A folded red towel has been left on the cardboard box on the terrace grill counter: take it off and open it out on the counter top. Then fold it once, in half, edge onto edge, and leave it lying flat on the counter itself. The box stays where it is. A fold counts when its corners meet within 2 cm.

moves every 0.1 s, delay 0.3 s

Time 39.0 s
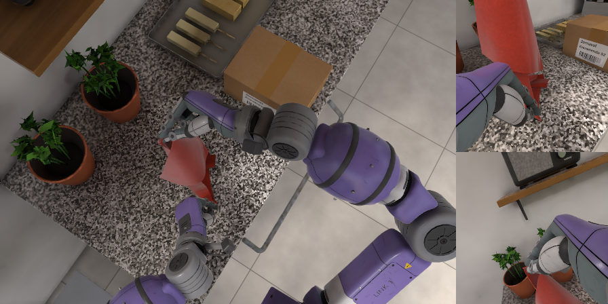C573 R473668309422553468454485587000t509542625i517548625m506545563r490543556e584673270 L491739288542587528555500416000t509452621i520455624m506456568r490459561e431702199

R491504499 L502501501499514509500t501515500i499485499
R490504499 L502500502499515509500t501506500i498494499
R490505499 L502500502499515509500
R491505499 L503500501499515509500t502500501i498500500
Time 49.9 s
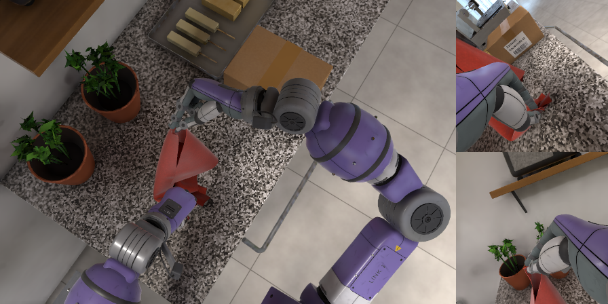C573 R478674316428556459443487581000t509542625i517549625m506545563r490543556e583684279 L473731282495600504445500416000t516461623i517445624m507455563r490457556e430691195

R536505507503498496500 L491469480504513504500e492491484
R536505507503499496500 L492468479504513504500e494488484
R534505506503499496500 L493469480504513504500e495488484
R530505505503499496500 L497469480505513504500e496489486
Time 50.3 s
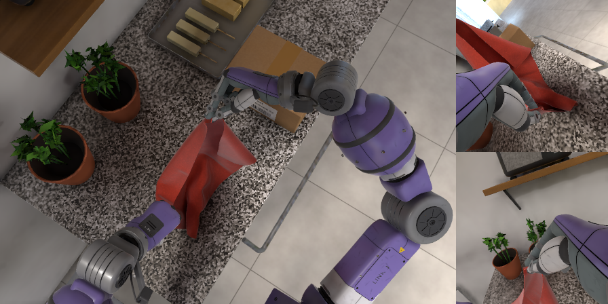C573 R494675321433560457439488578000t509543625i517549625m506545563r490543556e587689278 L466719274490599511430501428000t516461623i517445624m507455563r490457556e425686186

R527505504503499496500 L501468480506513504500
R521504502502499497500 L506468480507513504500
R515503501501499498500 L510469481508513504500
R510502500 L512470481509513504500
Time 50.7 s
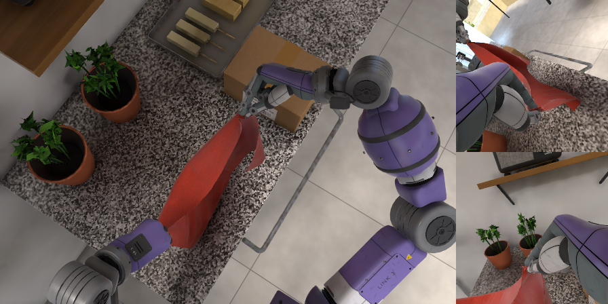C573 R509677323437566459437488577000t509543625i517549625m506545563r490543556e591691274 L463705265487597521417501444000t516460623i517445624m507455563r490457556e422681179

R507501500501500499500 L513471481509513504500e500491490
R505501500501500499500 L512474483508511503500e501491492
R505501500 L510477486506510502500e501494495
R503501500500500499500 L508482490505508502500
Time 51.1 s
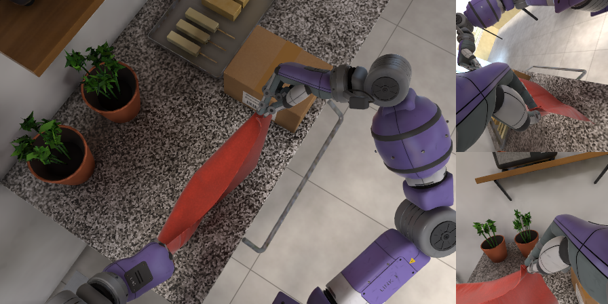C573 R517679324439568459436488576000t509543625i517549625m506545563r490543556e593691272 L467691257486592536408501462000t516460623i517445624m507455563r490457556e421678174

R502500500 L506489493503505501500
L503494496
L501498499500501500500
hold
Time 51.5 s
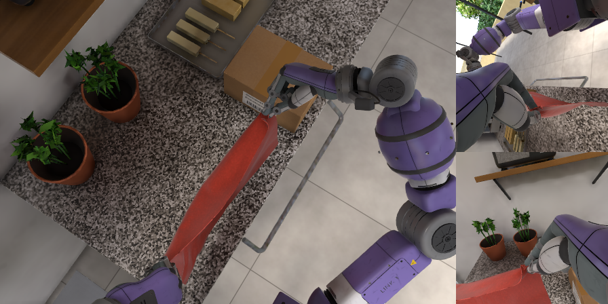C573 R519679324440569460436488576000t509543625i517549625m506545563r490543556e593692272 L472681251489587547403500476000t516460623i517445624m507455563r490457556e421675171

hold
hold
L499500500
R501500501 L499500499
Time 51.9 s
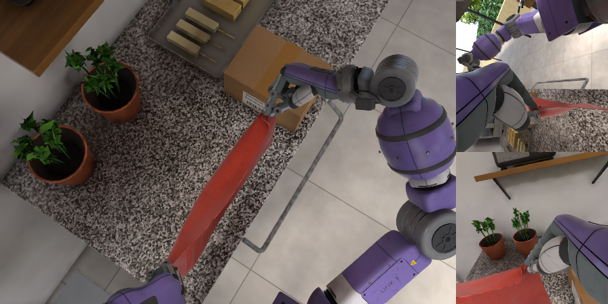C573 R519679324440569460436488576000t509543625i517549625m506545563r490543556e593691272 L473679250489587549402500479000t516460623i517445624m507455563r490457556e422675171

R501500502 L499500498
R501500502 L499500498
R501500502 L498500498
R502500502 L498500498
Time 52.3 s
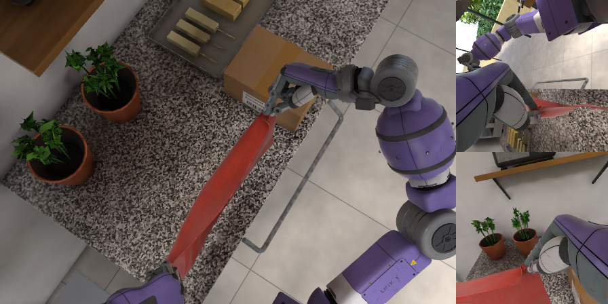C573 R519679324440569460436488576000t509543625i517549625m506545563r490543556e593691272 L472679250490587549402500479000t516460623i517445624m507455563r490457555e422675171

R502500502 L499500498
R501500502 L499500498
hold
hold
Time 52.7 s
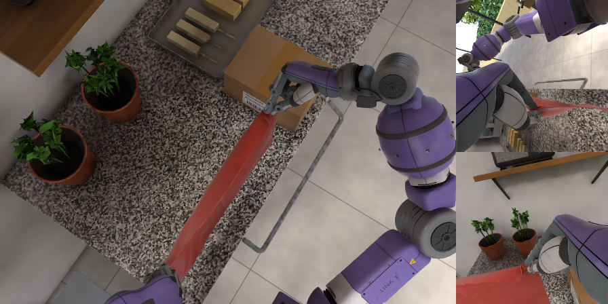C573 R520679325440569460436488576000t509543625i517549625m506545563r490543556e593691272 L472679249490587549402500479000t516460623i517445624m507455563r490457555e421675171

hold
hold
hold
hold
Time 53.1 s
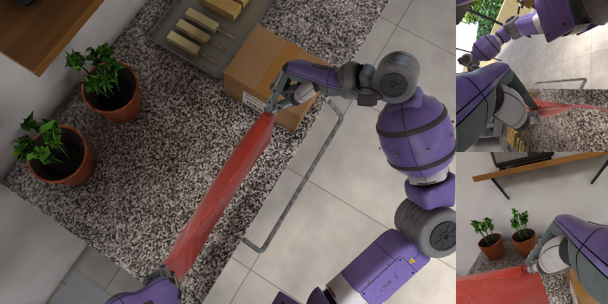C573 R520679326440569460436488576000t509543625i517549625m506545563r490543556e593691273 L471679249490587549402500479000t516460623i517445624m507455563r490457555e421675170

hold
hold
hold
hold
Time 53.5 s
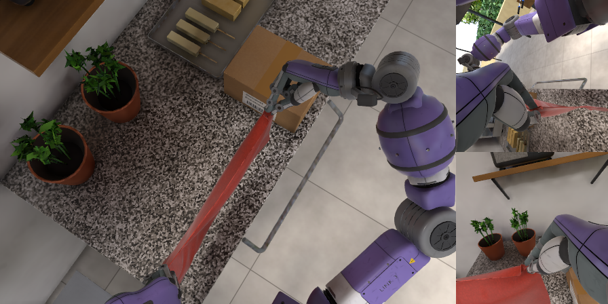C573 R520679326440569460436488576000t509543625i517549625m506545563r490543556e593691273 L471679249490587549402500479000t516460623i517445624m507455563r490457556e421675170

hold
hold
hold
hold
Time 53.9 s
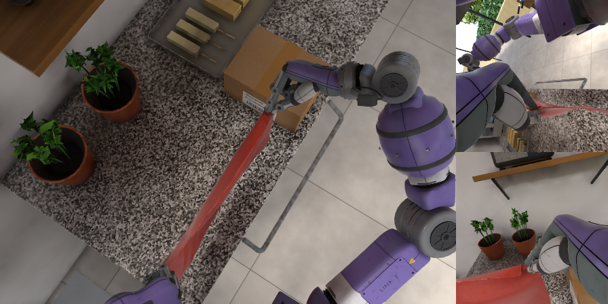C573 R520679326440569460436488576000t509543625i517549625m506545563r490543556e593691272 L471679249490587549402500479000t516460623i517445624m507455563r490457555e421675170

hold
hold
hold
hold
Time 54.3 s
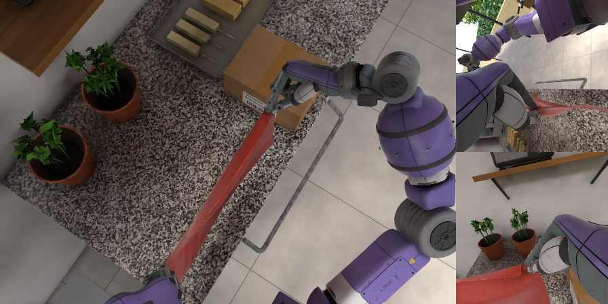C573 R520679326440569460436488576000t509543625i517549625m506545563r490543556e593691272 L471679249490587549402500479000t516460623i517445624m507455563r490457556e421675170

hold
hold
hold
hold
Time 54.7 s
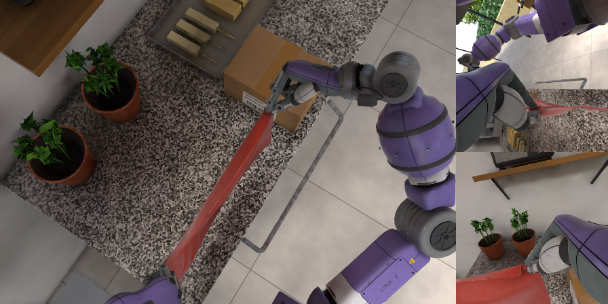C573 R520679326440569460436488576000t509543625i517549625m506545563r490543556e593691272 L471679249490587549402500479000t516460623i517445624m507455563r490457556e421675170

R499506502500503499500 L497506501501500500500
R496513504499507497500 L494513502501501500500
R492519505498511495500e508492486 L491520504501502500500
R489525507498515494500 L488526507501503500500
R487526509498516493500 L486527508501503500500e491519499
R486525510498516493500 L484525509501503500500e493516499
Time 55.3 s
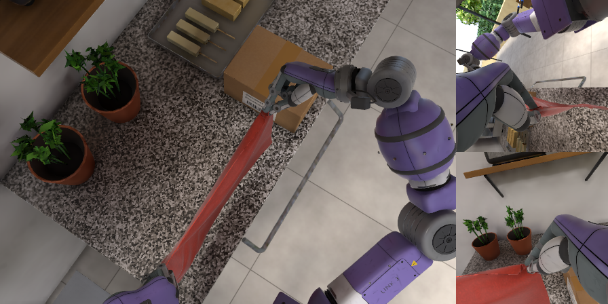C573 R519683327439571464441491580000t509543625i517549625m506545563r490543556e594691271 L470683249490586550402500480000t516460623i517445624m507455563r490457555e419677170

R484524510497516493500 L483524509501503501500
R483523509497516493500 L482524510501503501500
R483522509498516494500 L482523511501503500500
R482522510498516494500 L482523511501503500500
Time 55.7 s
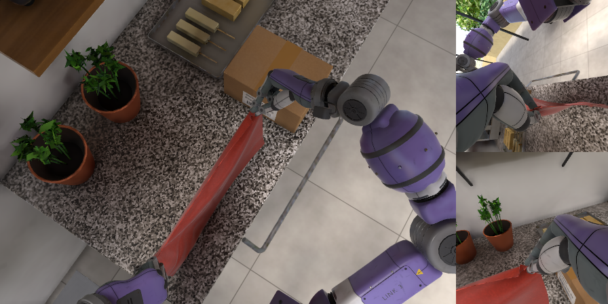C573 R513694331440576475461499592000t509543625i517549625m506545563r490543556e596685266 L463695253492585551401500484000t516460622i517445624m507455563r490457556e416685170

R482522510498517493500 L482524511501503500500
R482522510498517493500 L482524511501503500500
R481522510498516494500 L482523511501503500500
R481522510498516494500e465475509 L482523511501503501500e499513504
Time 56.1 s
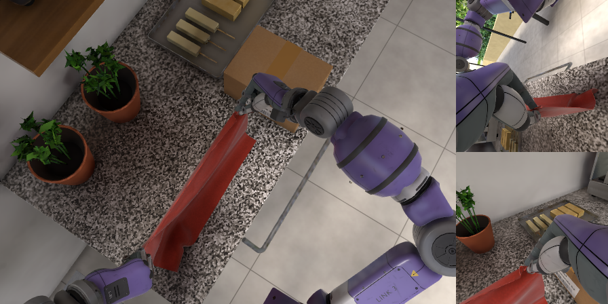C573 R505704336443581486484506599000t509543625i517549625m506545563r490543556e590674264 L456705258494585553401500489000t516460622i517445624m507455563r490457555e413694171

R481524511497517494500e466485515 L482524512501503501500e500512504
R481524511497516494500e467493519 L482524512501502500500e501514505
R480525512498516493500e466500523 L481526512501502500500e501516506
R480525512498516494500e466505525 L480526512501503500500e502515507
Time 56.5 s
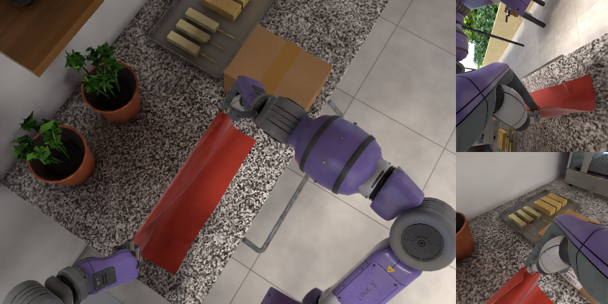C573 R497714340450586497509509599000t509543625i517549625m506545563r490543556e576661266 L448715263497584554400500494000t516460622i517445624m507455563r490457556e413702173

R480527512498517494500e464509526 L480527512501503500500e503514509
R479527512498517494500e459509524 L480528513501503500500
R478527512497516494500e456511522 L479528513501503501500
R477528513497516494500e454517522 L479529513501503501500
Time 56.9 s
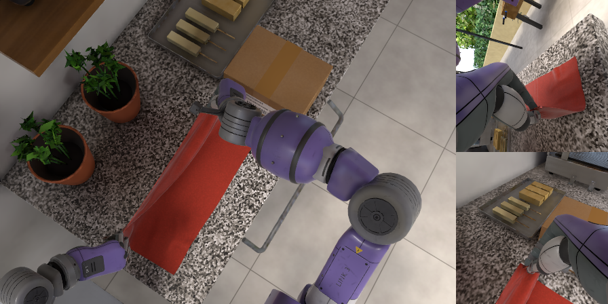C573 R489726346459591504534511593000t509543625i517548625m506545563r490543556e561660276 L439727268499583556400501498000t516460622i517445624m507455563r490457556e413708175

R477529514498514494500e456522520 L479527514501502500500
R477529514499512495500e457525517 L477527515501502500500
R478525513499508497500e465524513 L478522514
R481520512499504499500e475522510 L481517512
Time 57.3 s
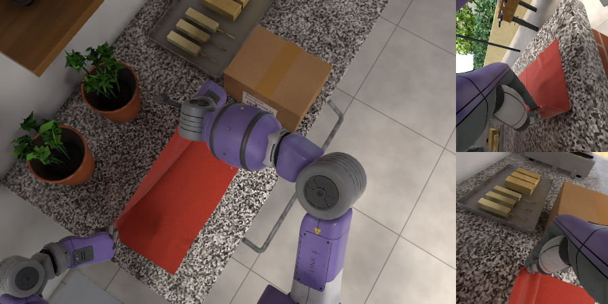C573 R479738352470595509557510582000t509543625i517548625m506545563r490543556e542666286 L430739274502582557400500503000t516460622i517445624m507455563r490457555e416714180

R486514509e481516507 L485511509
R490509507e488510503 L490507507
R494504503 L494503504
L498501501
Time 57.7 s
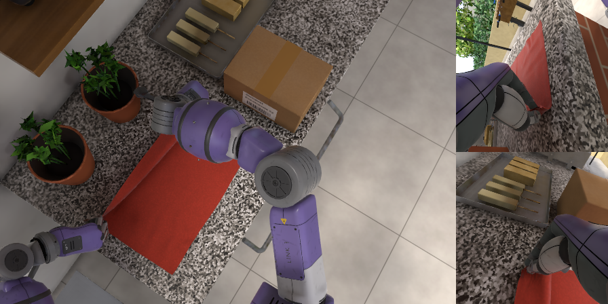C573 R471748357475596510566509575000t509543625i517549625m506545563r490543556e527676292 L421748280503582558400501504000t516460622i517445624m507455563r490457556e422716189

R500500500
hold
hold
R498501502504500504500 L497501502501496500500e495499493
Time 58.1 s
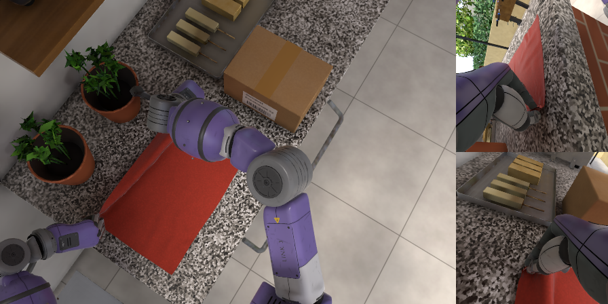C573 R468750358475596511565509575000t509543625i517548625m506545563r490543556e523679293 L419750281503582558400500504000t516460622i517445624m507455563r490457555e425715194

R494502503508500507500 L495501503503492500500e488502486
R493503504509500509500 L494502503504491500500
R493503504508500509500 L495503503503492500500
R496502502 L497501502502495500500
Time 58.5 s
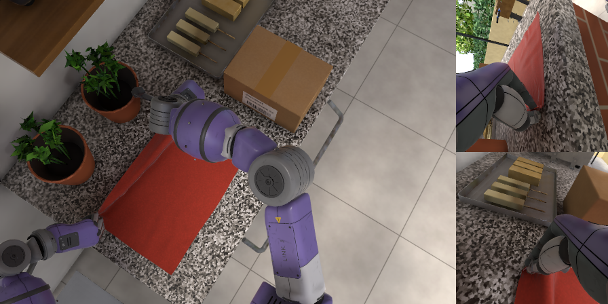C573 R468750359471595515565508575000t509542625i517548625m506545563r490543556e524679293 L418750282500581558400500500000t516460622i517445624m507455563r490457556e424715192

R499501500501500502500
R500500500
hold
hold
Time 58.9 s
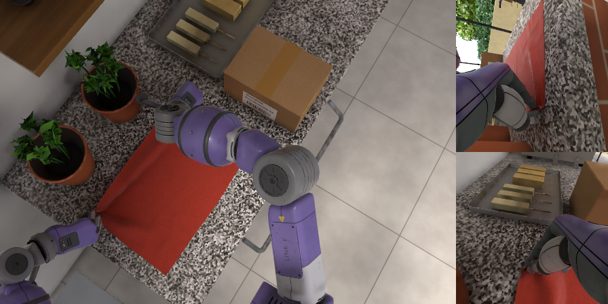C573 R465751361462590523564508576000t509542625i517548625m506545563r490543556e526678293 L416750283494579561400500491000t516460622i517445624m507455563r490457556e420717187

hold
Rt507516495i502487494
Rt507510497i501493497m500500502r500499502 Lt500498499i500503499m500500502r500501502
Rt506497499i499506500m500500506r500498506 Lt499505501i499496501m500502504r500501505
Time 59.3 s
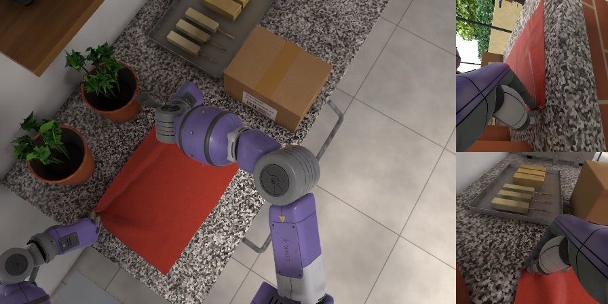C573 R465751361462590523564508576000t509542625i518548625m506545563r490543556e526678293 L416750283494579561400500491000t516460622i517445624m507455563r490457555e420717187

Rt505488500i497515501m500497509r500498506 Lt499510502i498491502m500501509r500504507
Rt507486500i497518501m500498508r500499506 Lt500510502i499490502m500501506r500502507
Rt506487500i497516501m500500506r500499505 Lt500507501r500501506
Rt501494500i498506500m500501502 Li500498500m500500502
Rt499499500i499500500m500501501 Lm500500502
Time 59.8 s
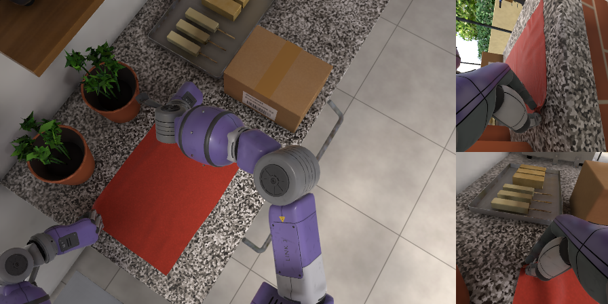C573 R465751361462590523564508576000t513536624i517557625m506543570r490541561e526678293 L416750283494579561400500491003t515466624i515439625m507457569r490460561e420717187

Rt499499500i500501500r500500501 Lt500501500m500500502
R500498500t499497500i500503500 L500498500t500504500i500496500m500500502
R500495500t500498500i500501500 L500496501t500502500i500498500
R500488500t500494500i500505500 L500488500t500506500i500493500
R500482500 L500481500t500506500
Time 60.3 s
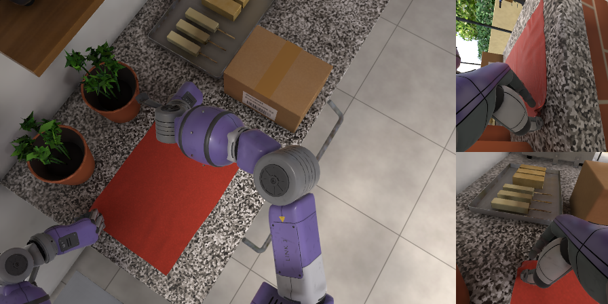C573 R465751361462590523564508576012t515528624i515566625m506544574r490540566e526678293 L416750283494579561400500491010t515471624i515436626m507457573r490460566e420717187

R500486500 L500486500t500505500
Ri500502500
R500500500 L500500500
hold
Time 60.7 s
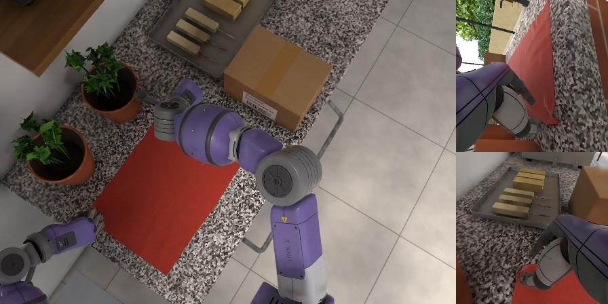C573 R465746361462590523564508576020t515523624i515571625m506544574r490540566e527677292 L416745283494579561400500491018t515477624i516429626m507457574r490460566e420715187

hold
R503498499500498499500 L503499499499497498500
R505497497501494499500 L505497498499493496500
R509494495501490499500 L508495495498488495500
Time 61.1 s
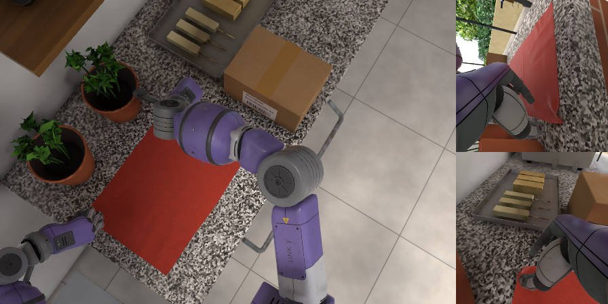C573 R465745361462590523564508576022t515521624i515572625m506544574r490540566e528676292 L416744283494579561400500491021t515479624i515428626m507457574r490460566e420714187

R513493493501488498500 L511493493497485493500e486501476
R514492492501486497500 L513492493497484491500e487498477
R513492492501486497500 L513492493497484491500e489496478
R513492492501486498500 L513492493497484491500e491496480
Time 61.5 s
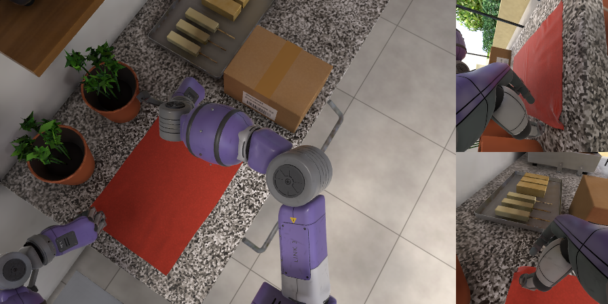C573 R467743359461590520558507581022t515521624i515572625m506544574r490540566e533675292 L418743282492580559402504480021t515479624i515428626m507457574r490460566e417715183

R513493493500487498500 L513493493497484491500e492492481
R513494493500487497500 L513493493497483491500
R512494493501487497500 L512494493497483491500
R512495493501487498500 L512495493497484491500
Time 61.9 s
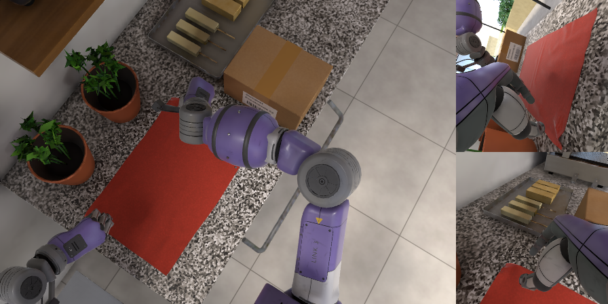C573 R473740356461591514540503592022t515521624i515573625m506544574r490540566e546675291 L424740278488584553411515456021t515479624i515428626m507457574r490460566e412713173

R512496493501487498500 L512496494497484491500
R512497493501487497500 L513496494497483491500
R512498493500488497500 L513497493497484491500
R512498493500488498500 L512498493497483491500
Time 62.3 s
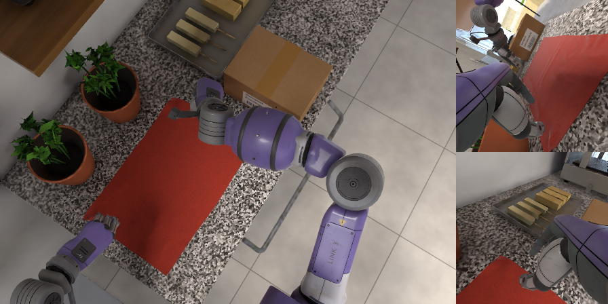C573 R478737353462592508523501597022t515521624i515573625m506544574r490540566e558679290 L429737276487588547426523437021t515479624i515428626m507457574r490460566e410708166

R512499493501487498500 L512498493497483491500e503474494
R512500493501487498500 L512499493497483491500
R512500493501487497500 L512500493497483491500
R512501492501487497500 L512502493497483491500
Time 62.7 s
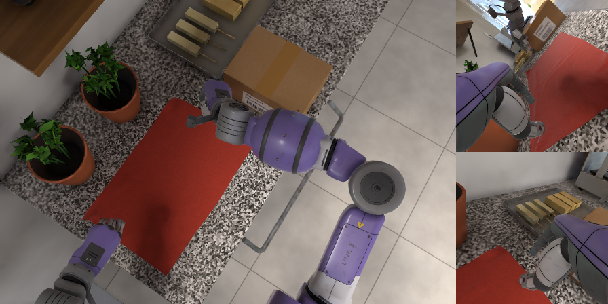C573 R484736349465594501501499600022t515521624i515573625m506544574r490540566e568685289 L435736272488591539450528418021t515479624i515428626m507457574r490460566e409699163

R513501492501486497500 L512501494497483491500
R514502492501485497500 L512501494497483491500
R514502492501485497500 L512502493496483491500
R514502492501485497500 L512503493496483491500
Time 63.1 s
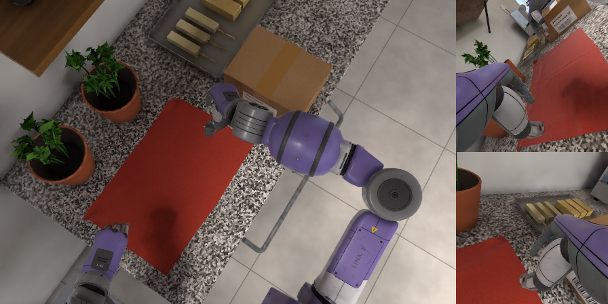C573 R489736345468595496481498598022t515521624i515573625m506544574r490540566e575687286 L440736269491594532476529407021t515479624i515428626m507457574r490460566e411692161

R513502492500486497500 L512503493497483491500e503496506
R512503493500487498500 L512503493497484491500
R511503493501487498500 L512503493497484492500
R511504492501487497500 L512504494497483492500
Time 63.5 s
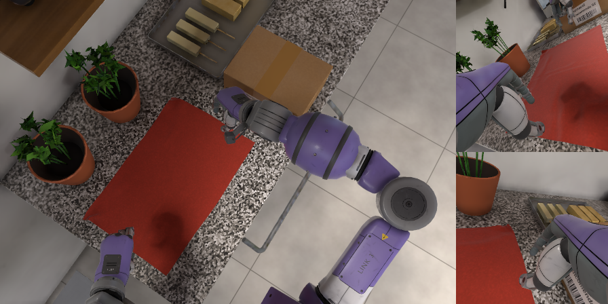C573 R496737342474596491460497591022t515521624i515573625m506544574r490540566e581685281 L446737265497597526504526403021t515479624i515428626m507457574r490460566e411692163

R512505492501487497500 L512505494497483491500
R512506493501486497500 L512506493497483491500
R512507493500486497500 L511507492496484491500
R512508492500487498500 L511509493496484492500e506499513
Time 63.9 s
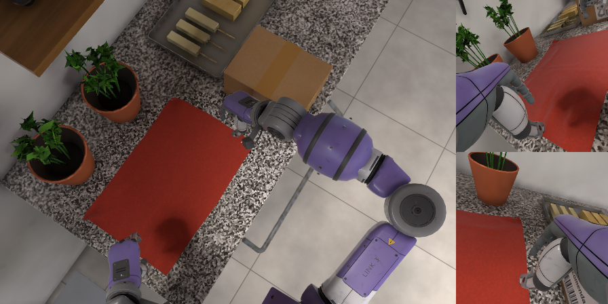C573 R501738338479597488442498582022t515521624i515573625m506544574r490540566e584687279 L451739262503598522531520407021t515479624i515428626m507457574r490460566e413691167

R512509492501487498500 L512510493497483492500e506499513
R511509493501488497500 L511510493497485492500e504501510
R509508494500489498500 L509508494497487493500
R507506495500492499500 L506506496498490495500
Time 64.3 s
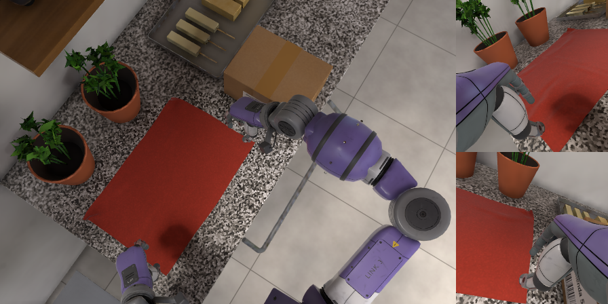C573 R506742335485598485427499568022t515521624i515573625m506544574r490540566e588690277 L456742259511598519555509417021t515479624i515428626m507457574r490460566e415691172

R506505497501495499500 L505505498499494497500
R503502498500497499500 L503503498499497498500
hold
hold
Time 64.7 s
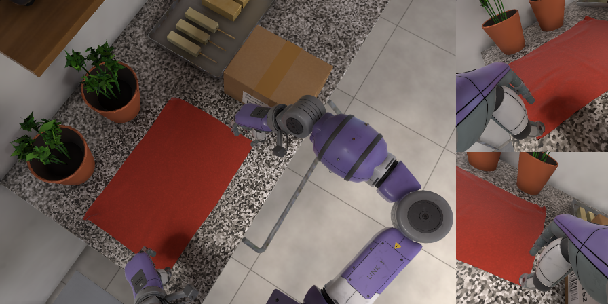C573 R511745332490598484417501556022t515521624i515573625m506544574r490540566e589692276 L460745257517597518571500430021t515479624i515428626m507457574r490460566e417692176

hold
R491499503499502498500
R479498507497505496500
R467496511495508493500
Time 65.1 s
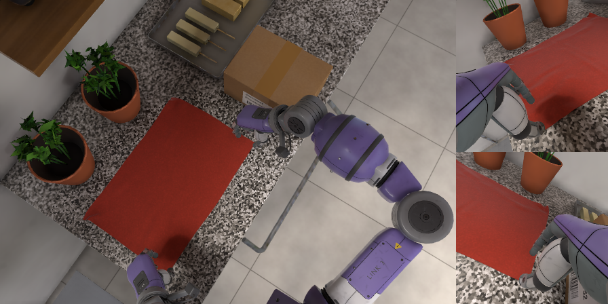C573 R512746332491598484415501553022t515521624i515573625m506544574r490540566e589692276 L461746256519597518573498432021t515479624i515428626m507457574r490460566e417693177

R459495514494509492500
R460497516494509493500
R465500517495509494500e443572532
R464501518496508495500e436553523
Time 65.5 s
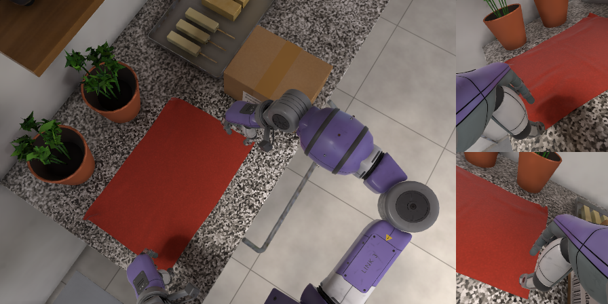C573 R503744334497598480419509559022t515521624i515573625m506544574r490540566e582695283 L461746256519597518573499432021t515479624i515428626m507457574r490460566e417693177

R458503520498505496500 L500500500
R456507522499503497500
R457511525
R466510525
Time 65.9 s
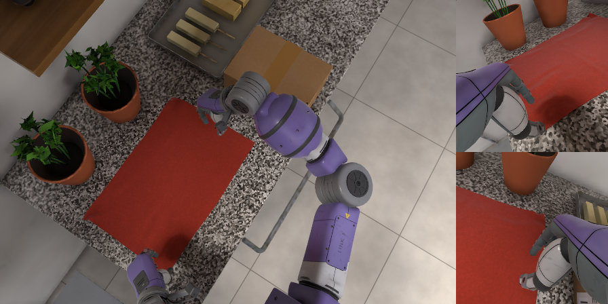C573 R488744341502596472429522567022t515521624i515573625m506544574r490540566e559721297 L461746256519597518573499432021t515479624i515428626m507457574r490460566e417692177

R480507523
R492503521
R496501520
R497501516
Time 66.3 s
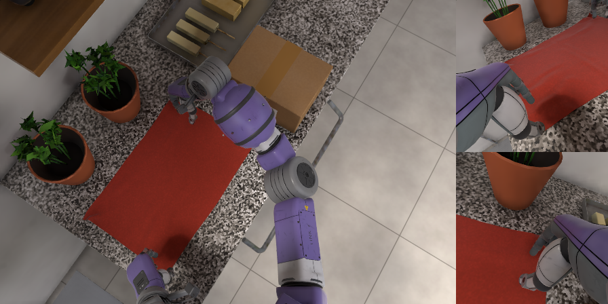C573 R470749351504595469432525569022t515521624i515573625m506544574r490540566e533725300 L461746256519597518573499432021t515479624i515428626m507457574r490460566e417693177

R498502511
R500503507
R500502504 L500500500
R499502502
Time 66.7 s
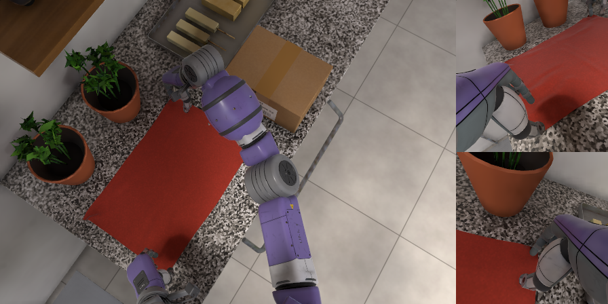C573 R467750359504595470432525569022t515521624i515573625m506544574r490540566e523720300 L461746256519597518573499432021t515479624i515428626m507457574r490460566e417693177

hold
R500500500
R501496500
R502489498
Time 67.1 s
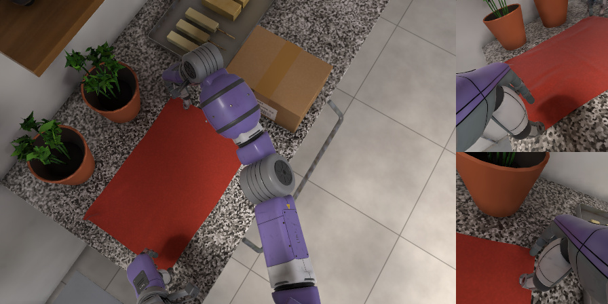C573 R467751361504596471432524569022t515521624i515572625m506544574r490540566e521719300 L461746256519597518573499432021t515479624i515428626m507457574r490460566e417693177

R506482495
R509481493
R510487493
R508494495
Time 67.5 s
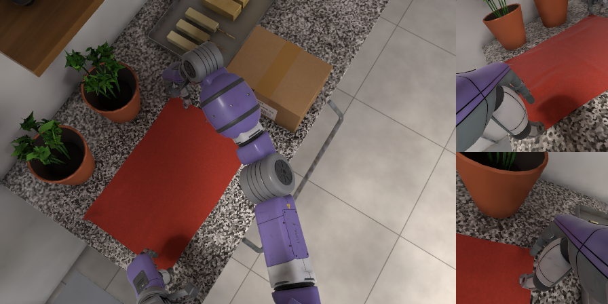C573 R467749361504596471432524569022t515521624i515572625m506544574r490540566e521718300 L461746256519597518573498432021t515479624i515428626m507457574r490460566e417693177

R504498497
R501499499
hold
hold
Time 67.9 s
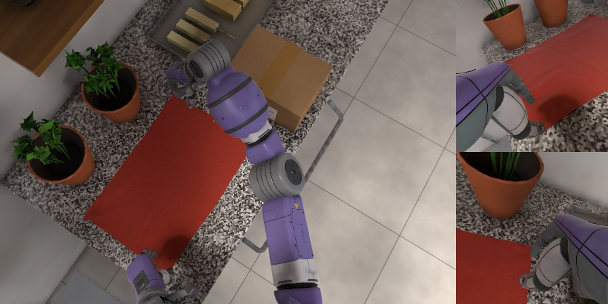C573 R471743358504596471432524569022t515521624i515572625m506544574r490540566e527718301 L461746256519597518573498432021t515479624i515428626m507457574r490460566e417693177

R507500495501498501500
R516499489502497502500
R527499483502496504500
R533498478503495505500t500499500i500501500e559507495
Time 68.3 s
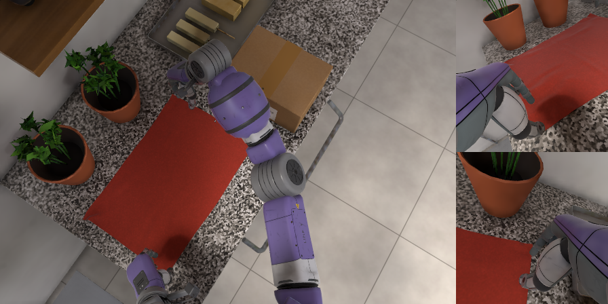C573 R472743357504596471431524569022t515521624i515572625m506544574r490540566e527718301 L461746256519597518573498432021t515479624i515428626m507457574r490460566e417693177

R536498476503494505500 L500501500500499501500
R536498476503494504500 L500501500500498501500t500501500i499499500
R533500477503494504500 L501501499499497501500
R530501477503494504500t500499500e561432471 L501501499498497501500i500499500
